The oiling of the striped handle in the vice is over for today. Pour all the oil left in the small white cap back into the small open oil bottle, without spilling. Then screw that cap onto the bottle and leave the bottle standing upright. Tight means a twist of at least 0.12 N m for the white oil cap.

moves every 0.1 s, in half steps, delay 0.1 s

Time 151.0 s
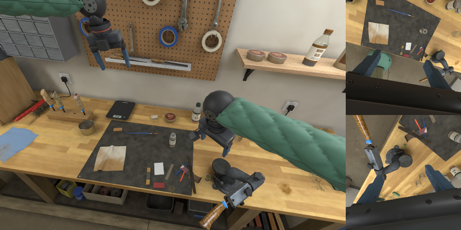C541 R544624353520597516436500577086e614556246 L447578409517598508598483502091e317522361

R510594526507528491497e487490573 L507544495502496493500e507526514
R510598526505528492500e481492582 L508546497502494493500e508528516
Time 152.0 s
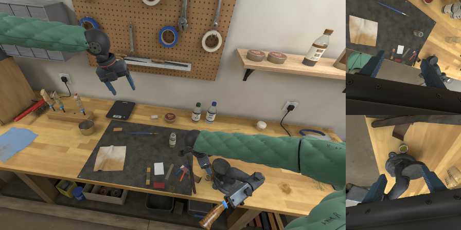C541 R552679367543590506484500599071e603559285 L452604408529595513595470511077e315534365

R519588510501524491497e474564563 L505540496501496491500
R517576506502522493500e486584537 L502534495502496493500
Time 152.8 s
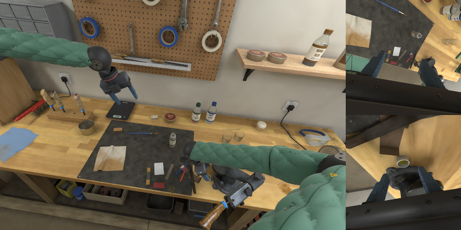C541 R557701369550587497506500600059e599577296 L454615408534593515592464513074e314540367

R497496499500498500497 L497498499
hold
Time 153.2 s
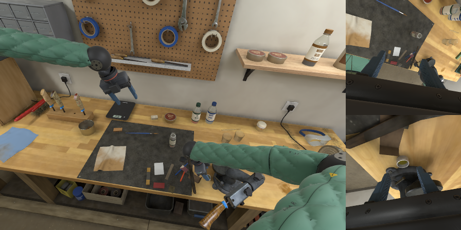C541 R557701370550587498505500600053e599577296 L454615408534593515592464513074e314540367

R497496499500500500497
R497496499
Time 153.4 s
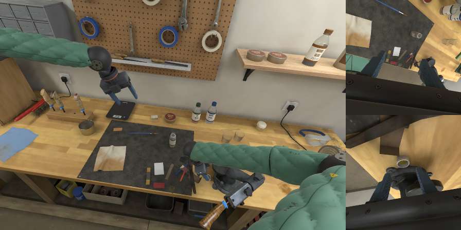C541 R557701369550587498505500600050e599577296 L454615408534593515592464513074e315540367

hold
R497496497
R496494495 L494494496
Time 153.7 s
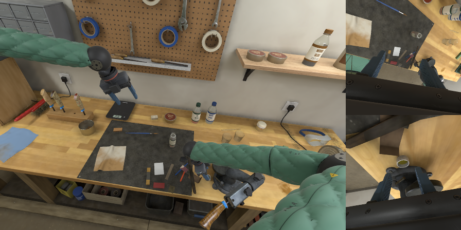C541 R557701369550587498505500600050e599578296 L454615408534593515592464513074e314540367

R497492497
hold
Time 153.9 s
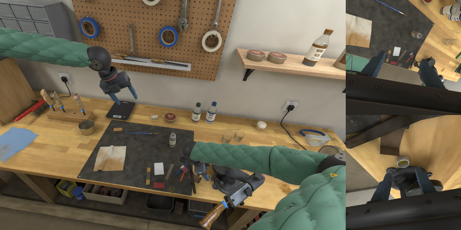C541 R557701369550587498505500600050e599577296 L454615408534593515592464513074e314540367

hold
L497498497
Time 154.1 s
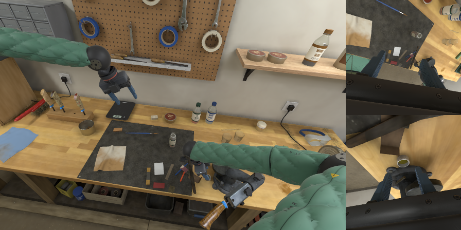C541 R557701369550587498505500600050e600577296 L454615408534593515592464513074e314540366

R497498497500500500497
R501504497
R506514498e495524508
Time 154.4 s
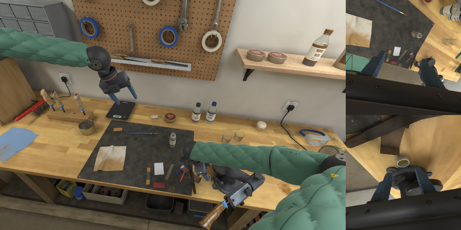C541 R557701369550587497505500600050e600578296 L454615408534593515592464513074e314540366

R512528498500500500496e498546501
R516538498e499552498
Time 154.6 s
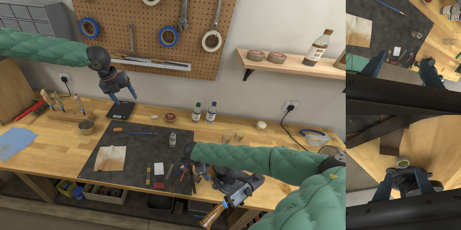C541 R558702369550587497505500600047e600579295 L454615408534593515592464513074e314540366

R515536499e497554499
R510530498e499548496
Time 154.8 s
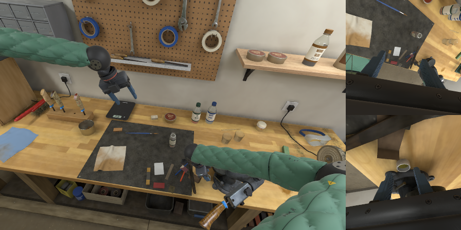C541 R560707369550587497505500600044e600584294 L454615408534593515592464513074e314540366

R505518496e495532504
R499508498e492520512
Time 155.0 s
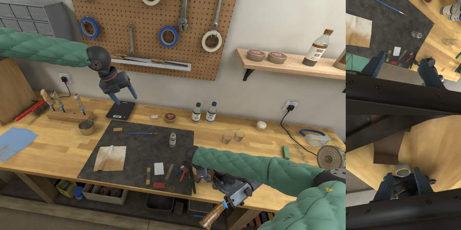C541 R561711369550587497505500600044e601589292 L454615408534593515592464513074e314540366

R497502499e493512511
Re492506514
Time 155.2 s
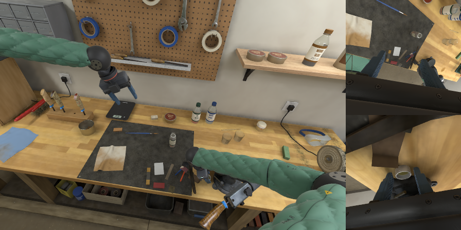C541 R562712369550587497505500600044e601591292 L454615408534593515592464513074e314540366

hold
R497496499500502500495
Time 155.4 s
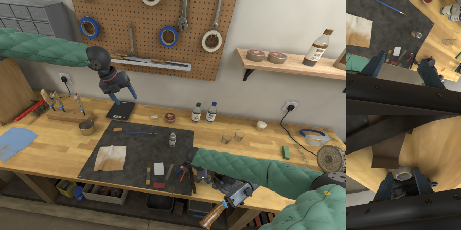C541 R562713369550587497505500600044e601591292 L454615408534593515592464513074e314540366

hold
hold
